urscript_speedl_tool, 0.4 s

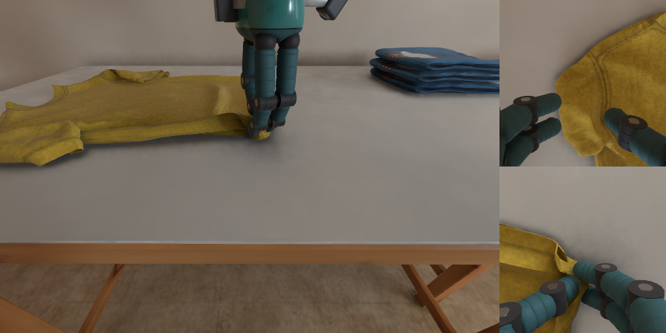R 15 107 234, 1 100 -1, 33 -1 -94, 0, tips 0 -10 144, 12 0 146, -12 4 146. L -292 39 204, -4 100 1, 16 -1 99, 36, tips 0 27 145, 12 -26 147, -12 -26 147. Base. Head 0 37. Camera 930, 0 60 80, 100 0 0

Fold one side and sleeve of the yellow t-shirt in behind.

speedl(in_tool([0.000, 0.000, 0.000, 0.00, 0.00, 0.00]), a=5) # right
rq_move(255) # right
set_thumb([0.000, 0.000, 0.000]) # right
set_index([0.000, 0.000, 0.000]) # right
set_middle([0.000, 0.000, 0.000]) # right
speedl(in_tool([-0.006, -0.028, 0.037, 0.01, -0.04, -0.05]), a=5) # left
rq_move(183) # left
set_thumb([0.000, 0.000, 0.000]) # left
set_index([0.000, 0.000, 0.000]) # left
set_middle([0.000, 0.000, 0.000]) # left
set_base([0.000, 0.000, 0.000])
set_head([0.00, 0.00])
